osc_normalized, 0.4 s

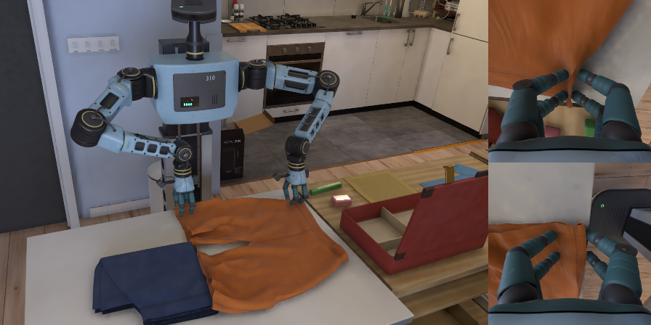R 317 -119 794, 10 -1 -100, -100 0 -10, 40, tips 19 -25 130, 19 30 131, -19 32 131, -19 -23 130. L 398 281 794, 12 0 -99, -99 1 -12, 9, tips 19 17 127, 19 -9 125, -19 -10 125, -19 10 125. Base. Camera 1579 -430 1677, -81 34 -47, 37 93 4

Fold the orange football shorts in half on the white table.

[0.019, -0.004, 0.000, 0.008, -0.028, -0.013, 0.30, 0.000, -0.018, 0.003, 0.000, 0.040, 0.006, 0.000, 0.043, 0.007, 0.000, -0.025, 0.008, 0.018, 0.000, 0.001, -0.008, -0.015, -0.007, 0.63, 0.000, 0.075, 0.033, 0.000, -0.128, 0.060, 0.000, -0.126, 0.059, 0.000, 0.126, 0.059, 0.000, 0.000, 0.000]
